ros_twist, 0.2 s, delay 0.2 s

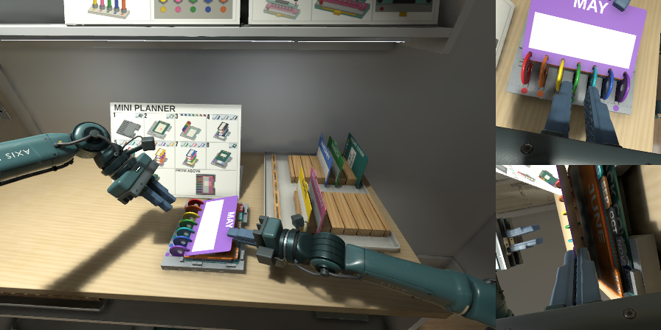R 435 -9 68, 48 84 -25, -5 -26 -96, 1. L 505 145 119, -9 -59 -80, -99 17 -2, 15. Base. Head -6 35. Camera 117 -9 491, 81 -9 -57, -11 -99 0

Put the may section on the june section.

right_twist: {linear: {x: 0.000, y: 0.000, z: 0.000}, angular: {x: 0.00, y: 0.00, z: 0.00}}
right_gripper: {position: 0.023}
left_twist: {linear: {x: 0.000, y: 0.000, z: 0.000}, angular: {x: 0.00, y: 0.00, z: 0.00}}
left_gripper: {position: 0.015}
cmd_vel: {linear: {x: 0.000, y: 0.000}, angular: {z: 0.00}}
head: {pan: 0.00, tilt: 0.00}
